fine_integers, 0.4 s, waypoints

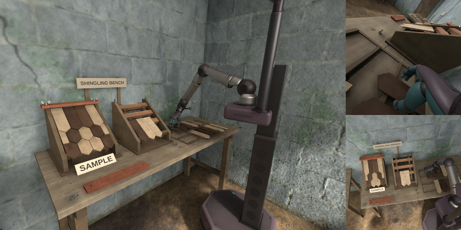R 602 3 805, 0 0 -100, 18 98 0, 63, tips 16 7 125, 24 86 125, 6 86 125, -10 41 66, -21 39 60. Base. Camera -170 1168 1264, 55 -80 -25, -82 -57 4
60169,289,80547,-2786,-31276,-3,6344,1553,733,12465,2386,8584,12523,620,8570,12538,-971,4067,6640,-2140,3884,5957,0,0,0

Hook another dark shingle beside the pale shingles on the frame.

60278,527,78971,-2784,-31300,2,6350,1557,728,12465,2381,8634,12521,615,8623,12542,-976,4069,6589,-2121,3880,5960,0,-1,0
